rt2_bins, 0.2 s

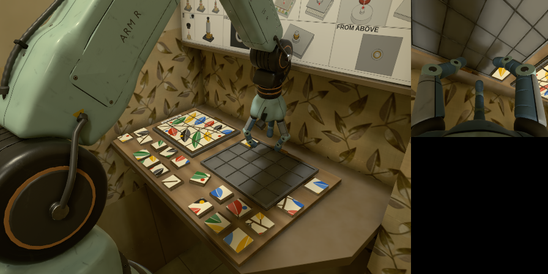R 528 -43 870, 9 5 -99, 33 94 8, 56, tips 0 -36 147, 32 18 147, -31 18 147. Base. Camera -103 -288 1294, 70 50 -51, 54 -84 -9

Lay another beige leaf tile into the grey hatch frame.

0 112 92 130 126 133 128 154 128 128 128 128 128 128 128 128 128 128 128 128
